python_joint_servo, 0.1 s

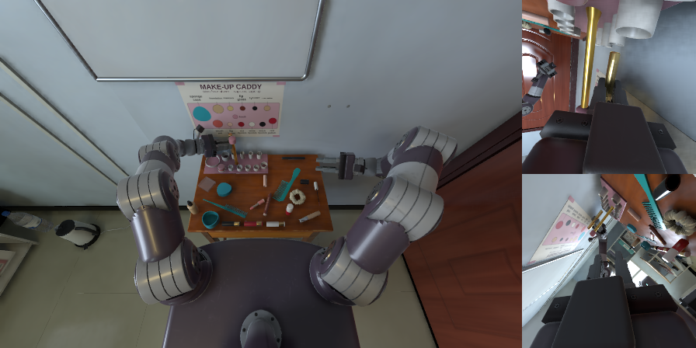R joints 37 44 33 78 -116 -86 150, 451 -229 932, 25 94 -24, -64 -3 -77, 23. L joints 18 59 42 38 -98 -77 -138, 602 141 881, 34 -90 -26, 94 35 0, 16. Torso joints 681. Base. Head 0 57. Camera 13 0 1543, 54 0 -84, 0 -100 0
right.servo_j([0.641, 0.770, 0.576, 1.370, -2.018, -1.500, 2.617])
right.gripper.move(0.023)
left.servo_j([0.321, 1.034, 0.728, 0.666, -1.713, -1.350, -2.412])
left.gripper.move(0.016)
torso.move(0.681)
base.move(0.000, 0.000, 0.000)
head.move(0.001, 0.998)

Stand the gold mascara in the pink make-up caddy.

left.servo_j([0.319, 1.060, 0.721, 0.652, -1.706, -1.354, -2.415])
left.gripper.move(0.001)
head.move(0.003, 0.997)
